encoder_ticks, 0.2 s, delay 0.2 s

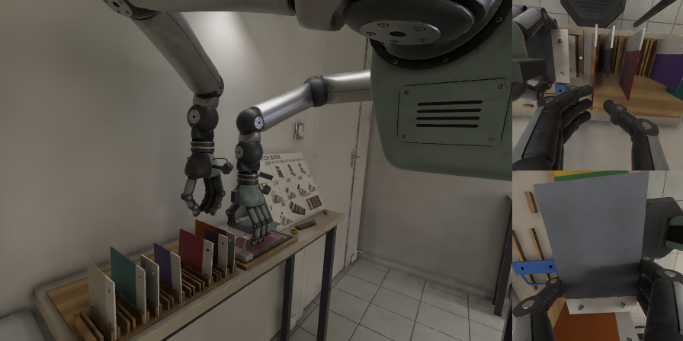R joints 92 12 -115 95 -66 -1 -8, 488 -31 884, 2 -1 -100, -100 -1 -2, 82, tips 0 -51 144, 23 48 146, 0 49 146, -23 49 146. L joints 102 18 -115 93 -69 11 75, 542 84 967, 0 0 -100, -1 100 0, 16, tips 0 18 145, 23 -16 146, 0 -16 146, -23 -17 146. Torso joints 798. Base. Camera 28 496 1166, 63 -77 -14, -77 -64 5
3098,2180,741,3128,1299,2036,1962,82,0,-51,144,23,48,146,0,49,146,-23,49,146,3214,2258,745,3107,1267,2168,2901,16,0,18,145,23,-16,146,0,-16,146,-23,-17,146,798,0,0,2048

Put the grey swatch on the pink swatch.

3083,2236,752,3156,1352,2023,1931,78,0,-53,144,23,48,147,0,49,147,-23,49,147,3214,2257,745,3107,1267,2168,2901,16,0,17,145,23,-16,146,0,-17,146,-23,-16,146,798,0,0,2048
